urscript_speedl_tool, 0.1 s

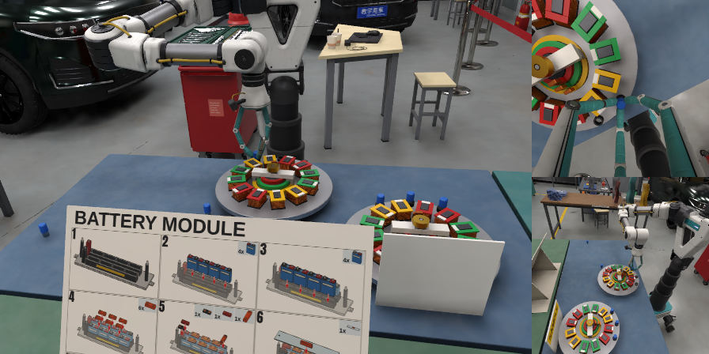R -47 516 1045, 0 100 0, -35 0 94, 11, tips 0 -12 199, 13 7 199, -8 4 199. Base. Camera 573, -2 49 87, 100 4 0

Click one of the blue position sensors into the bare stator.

speedl(in_tool([0.000, 0.000, 0.000, 0.00, 0.00, 0.00]), a=5)
rq_move(239)
set_thumb([0.000, -0.022, 0.001])
set_index([0.012, 0.001, -0.009])
set_middle([-0.021, 0.001, 0.001])
set_base([0.000, 0.000, 0.00])
